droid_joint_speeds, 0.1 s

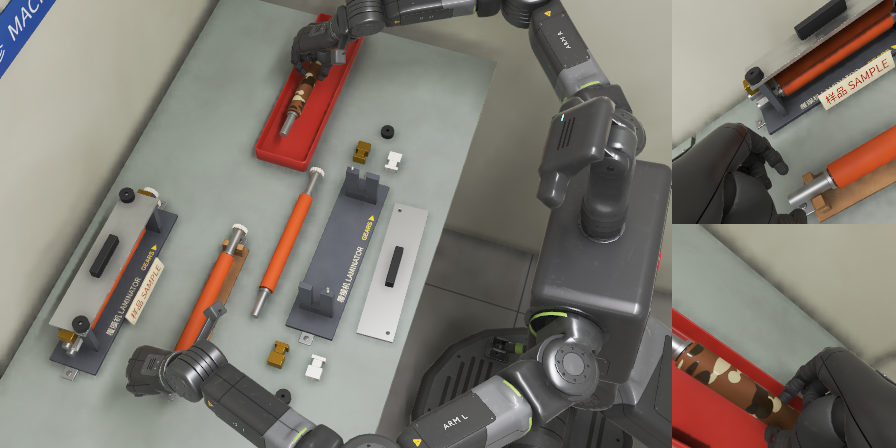R joints 114 54 -110 81 -100 50 -147, 649 -350 68, 0 0 -100, 100 0 0, 12, tips 15 28 124, 15 65 125, 6 45 62, -10 42 56, -22 41 51. L joints 116 53 -115 76 92 -44 27, 657 356 63, -1 -10 -99, -100 0 1, 24, tips 15 -20 124, 15 -73 125, 6 -43 74, -10 -40 66, -21 -39 59. Torso joints 182. Base. Camera 219 784 1456, 16 -49 -85, -95 -33 1

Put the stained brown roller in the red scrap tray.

[0.00, 0.00, 0.00, 0.00, 0.00, 0.00, 0.00, 1.00, 0.000, 0.000, 0.000, 0.000, 0.000, 0.000, 0.000, 0.000, 0.000, 0.000, 0.000, 0.000, 0.000, 0.000, 0.000, 0.00, 0.00, 0.00, 0.00, 0.00, 0.00, 0.00, 0.75, 0.000, 0.000, 0.000, 0.000, 0.000, 0.000, 0.000, 0.000, 0.000, 0.000, 0.000, 0.000, 0.000, 0.000, 0.000, 0.000, 0.000, 0.000, 0.00]
